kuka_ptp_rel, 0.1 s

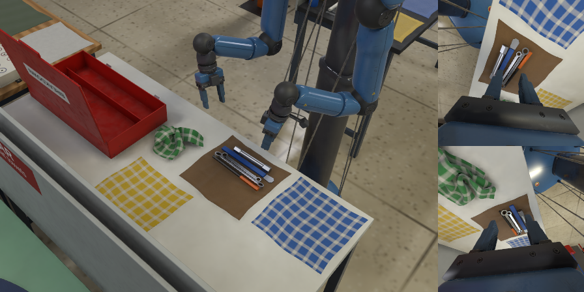R joints 0 -7 122 22 -113 -79, 378 -139 179, 1 34 -94, -100 3 0, 59. L joints -14 -16 132 5 -109 -43, 332 133 179, 10 -11 -99, 86 52 3, 36. Torso joints 828. Base. Camera 1100 950 1305, -39 -57 -72, -84 55 3

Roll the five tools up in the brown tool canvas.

R: PTP_REL {A1 -0.16, A2 -0.07, A3 0.13, A4 -0.05, A5 0.01, A6 0.15}
L: PTP_REL {A1 0.17, A2 -0.13, A3 0.11, A4 0.06, A5 0.05, A6 -0.15}
SET_base({forward -6.7, left -7.2, turn_left 3.04})
